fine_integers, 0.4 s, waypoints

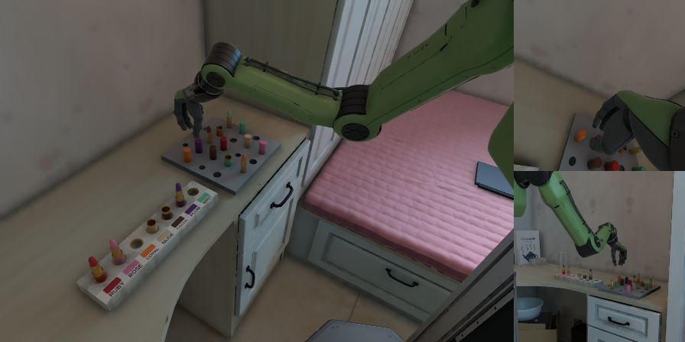R 582 -374 132, 0 1 -100, 77 -64 -1, 22, tips 15 28 125, 24 65 125, 7 65 125, -10 40 66. Camera 370 276 601, 5 -74 -67, -99 -12 6
58189,-37412,13203,-28382,-13311,-32,2162,1523,2837,12466,2421,6497,12479,678,6501,12545,-996,4029,6604

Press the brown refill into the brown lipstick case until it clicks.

56191,-46586,10708,-29962,-9524,-13,2085,1448,2904,12376,2420,6502,12477,691,6509,12525,-995,4053,6524
